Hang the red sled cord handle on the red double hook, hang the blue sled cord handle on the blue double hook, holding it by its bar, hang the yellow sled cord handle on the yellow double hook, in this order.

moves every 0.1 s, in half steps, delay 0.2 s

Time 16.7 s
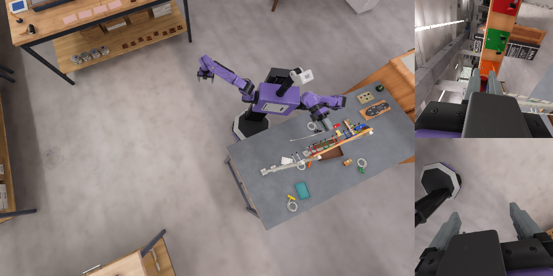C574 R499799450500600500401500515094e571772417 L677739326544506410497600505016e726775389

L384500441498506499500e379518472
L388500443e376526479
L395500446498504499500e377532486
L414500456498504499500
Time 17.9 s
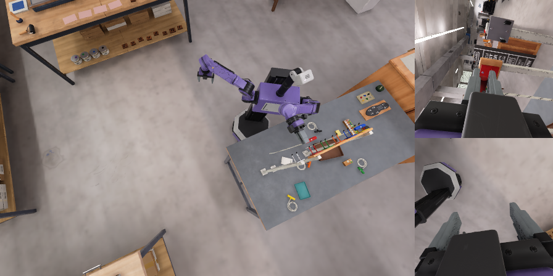C574 R499799450500600500401500515094e571772417 L641739308540505408498600504016e686781384

L509500482
L518500464
L526502444
L531504435
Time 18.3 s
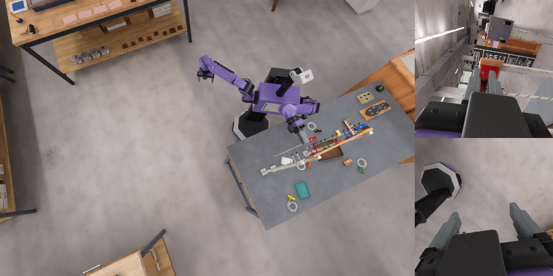C574 R499799450500600500401500515094e571772417 L641739308540505408498600504016e686781384

L528510440
L521516455
L512524472
L506528488e525504481
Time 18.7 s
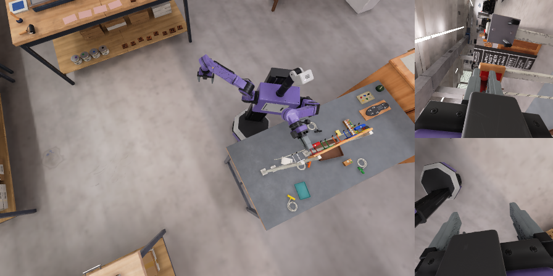C574 R499799450500600500401500515094e571772417 L646740299540505408498600504016e687783381

L503522495
hold
hold
hold
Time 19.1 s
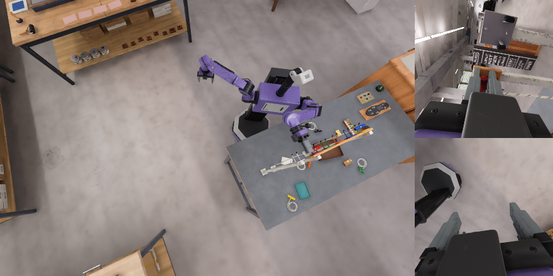C574 R499799450500600500401500515094e571772417 L647744295540504408498600504016e690783378

hold
L502500501
L502500501500500500520
hold
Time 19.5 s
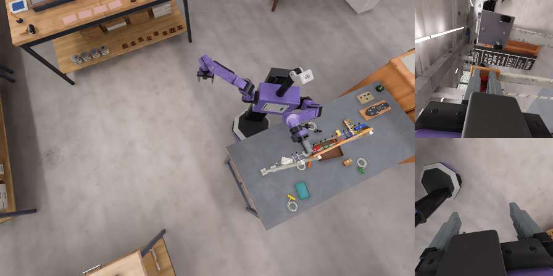C574 R499799450500600500401500515094e571772418 L647744295540505408498600504016e691783378

hold
hold
hold
hold
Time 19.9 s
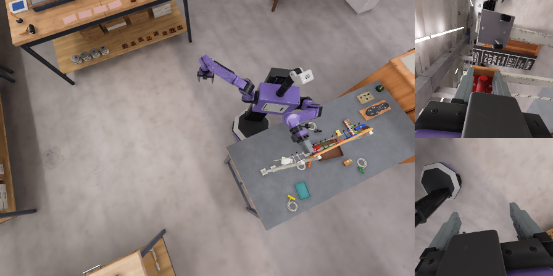C574 R499799450500600500401500515094e571772418 L647744295540505408498600504036e691783378

hold
L494500517
L486498536
L478496565
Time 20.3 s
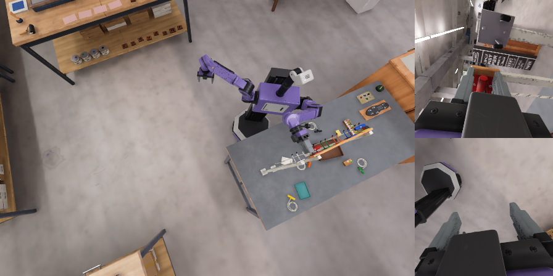C574 R499799450500600500401500515094e571772418 L647744295540505408498600504036e691783378

L481494585
L512494591e551472519
L554496584e589470514
L604498573e631472511
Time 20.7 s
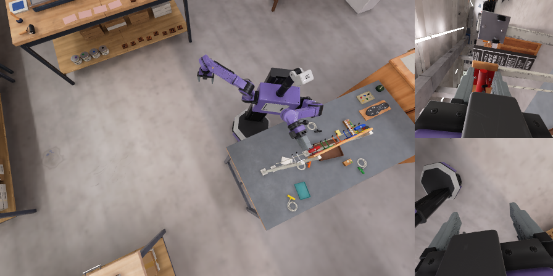C574 R499799450500600500401500515094e571772417 L645744303540504408498600504036e692781380

L638500568e655478518
L657500567e664488525
L663500568e663500534
L663500568e657514540
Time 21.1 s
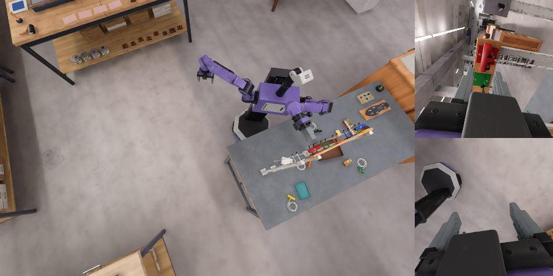C574 R499799450500600500401500515094e571772418 L656743315539504408499600504036e709777383

L663502568e651526543
L664502566e642538543
L662502565e634548541
L655502561e620556539
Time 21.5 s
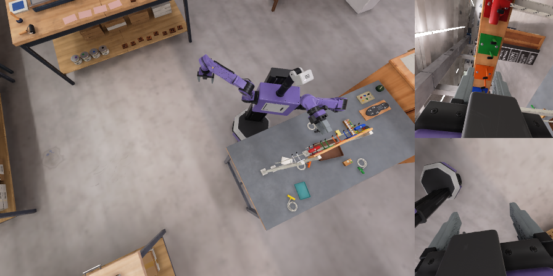C574 R499799450500600500401500515094e571772418 L684743327539504408499600503036e740779389

L640502556e601558536
L611502543e576550527
L580502532
L547500517
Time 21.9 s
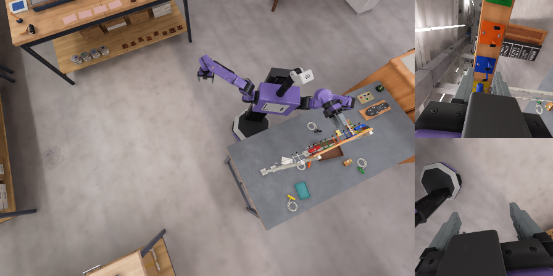C574 R499799450500600500401500515094e571772417 L705744335539504408498600504036e754786394

hold
hold
hold
hold
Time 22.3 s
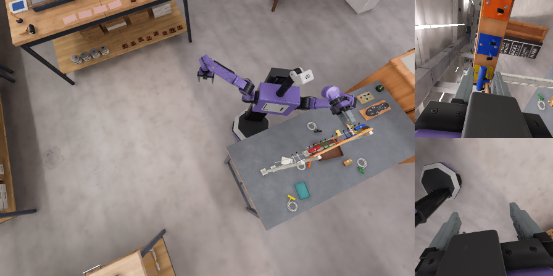C574 R499799450500600500401500515094e571772418 L715744339539504408498600504036e761791396

hold
L507502486502498501500
L514504473
L520506456
L524504449
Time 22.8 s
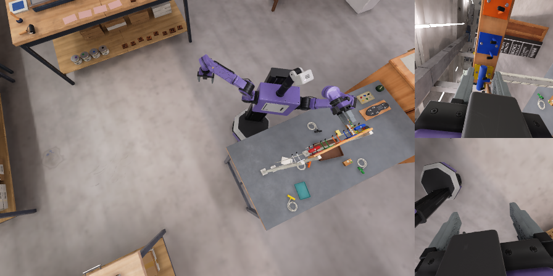C574 R499799450500600500401500515094e571772417 L715744339540505409498600505036e761791396

L525504447
L521502455
L514502469
hold
